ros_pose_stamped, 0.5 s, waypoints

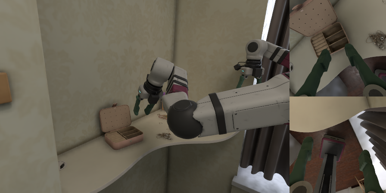R 541 38 201, 0 0 -100, 0 -100 0, 100. L 471 547 152, 44 26 -86, 32 -94 -12, 33. Camera -213 614 402, 96 -11 -27, -11 -99 1
right_pose: {position: {x: 0.5408, y: 0.0376, z: 0.2010}, orientation: {x: -1.000, y: 0.000, z: -0.001, w: 0.000}}
right_gripper: {position: 0.1000}
left_pose: {position: {x: 0.4709, y: 0.5473, z: 0.1524}, orientation: {x: -0.954, y: -0.142, z: -0.244, w: 0.101}}
left_gripper: {position: 0.0327}

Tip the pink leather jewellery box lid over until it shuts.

right_pose: {position: {x: 0.5408, y: 0.0375, z: 0.2007}, orientation: {x: -1.000, y: 0.000, z: 0.000, w: 0.000}}
left_pose: {position: {x: 0.5721, y: 0.6072, z: 0.1667}, orientation: {x: -0.882, y: -0.217, z: -0.386, w: 0.163}}
left_gripper: {position: 0.0000}
